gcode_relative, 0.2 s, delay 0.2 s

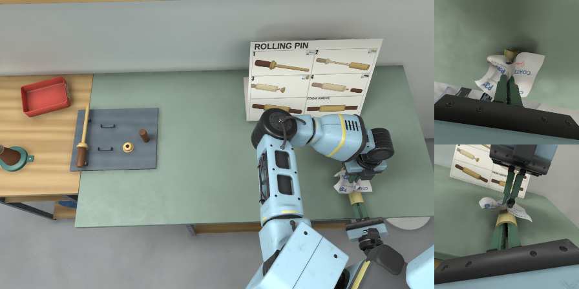R 387 146 40, 72 67 -19, 67 -58 46, 7. L 433 197 61, -14 -14 -98, 69 -73 0, 4. Base. Camera -76 362 1097, 29 23 -93, 63 -78 0

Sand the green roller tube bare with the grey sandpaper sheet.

T1 G91 G1 X-0.8 Y-0.4 Z0.3 A-1.0 B-1.2 C0.3 S22.0
T2 G91 G1 X-23.4 Y-21.7 Z5.9 A0.0 B0.0 C0.0 S6.2
